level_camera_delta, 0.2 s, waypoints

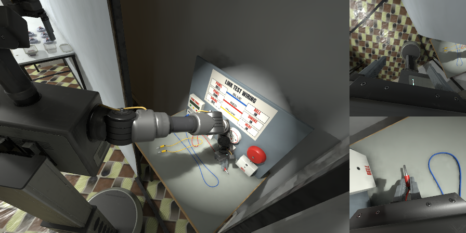R 397 940 486, 21 89 -40, -89 0 -46, 13. L -525 303 693, 0 100 0, 99 0 -13, 110. Base. Camera 1842, 6 72 69, 100 -9 0

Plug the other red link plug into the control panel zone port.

R475470505507523502487 L499500499500500500500 B500500500
